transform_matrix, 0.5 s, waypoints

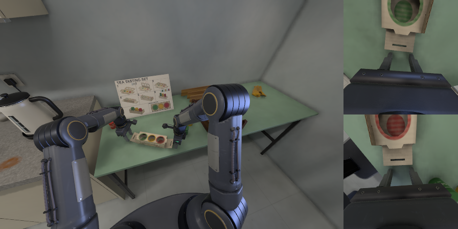R 444 -174 16, 4 8 -100, 90 -44 0, 46. L 588 122 16, -4 -8 -100, -90 44 0, 46. Camera 53 -24 670, 70 -21 -69, -29 -96 0
right matrix: 0.435 0.899 0.039 0.444 0.896 -0.437 0.083 -0.174 0.092 -0.002 -0.996 0.016; gripper: 0.046
left matrix: -0.436 -0.899 -0.040 0.588 -0.896 0.437 -0.079 0.122 0.089 0.001 -0.996 0.016; gripper: 0.046

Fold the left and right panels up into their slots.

right matrix: 0.469 0.882 0.039 0.445 0.879 -0.471 0.077 -0.160 0.086 -0.002 -0.996 0.018
left matrix: -0.471 -0.881 -0.044 0.589 -0.878 0.473 -0.073 0.109 0.085 0.004 -0.996 0.018
